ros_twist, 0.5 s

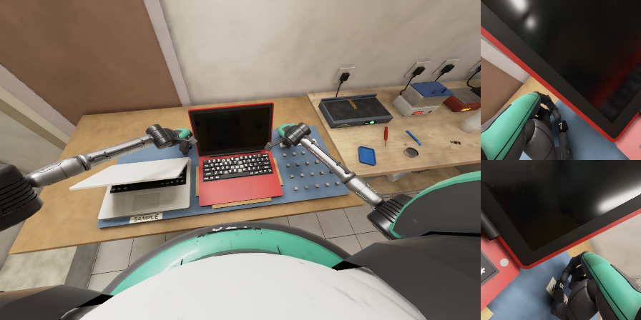R 519 -268 863, 6 -33 -94, 98 18 0, 4, tips 18 32 106, 18 60 107, 6 43 70, -10 40 62, -21 39 56. L 538 173 863, 0 1 -100, -97 25 0, 13, tips 18 -27 106, 18 -66 108, 7 -44 66, -10 -43 58, -22 -40 53. Base. Head -7 58. Camera 71 -8 1464, 53 -6 -85, -11 -99 0

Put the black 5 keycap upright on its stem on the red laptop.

right_twist: {linear: {x: -0.006, y: 0.001, z: 0.021}, angular: {x: 0.00, y: 0.00, z: 0.03}}
right_gripper: {position: 0.000}
right_thumb: {thumb_x: 0.000, thumb_y: 0.000, thumb_z: 0.000}
right_index: {index_x: 0.000, index_y: 0.000, index_z: 0.000}
right_middle: {middle_x: 0.000, middle_y: 0.000, middle_z: -0.009}
right_ring: {ring_x: 0.000, ring_y: 0.001, ring_z: -0.006}
right_little: {little_x: 0.000, little_y: 0.002, little_z: -0.005}
left_twist: {linear: {x: 0.005, y: 0.009, z: 0.037}, angular: {x: 0.10, y: -0.03, z: -0.55}}
left_gripper: {position: 0.015}
left_thumb: {thumb_x: 0.000, thumb_y: 0.000, thumb_z: 0.000}
left_index: {index_x: -0.001, index_y: 0.003, index_z: 0.000}
left_middle: {middle_x: -0.001, middle_y: 0.000, middle_z: 0.007}
left_ring: {ring_x: 0.000, ring_y: 0.003, ring_z: 0.009}
left_little: {little_x: 0.002, little_y: 0.003, little_z: 0.005}
cmd_vel: {linear: {x: 0.000, y: 0.000}, angular: {z: 0.000}}
head: {pan: 0.00, tilt: 0.00}
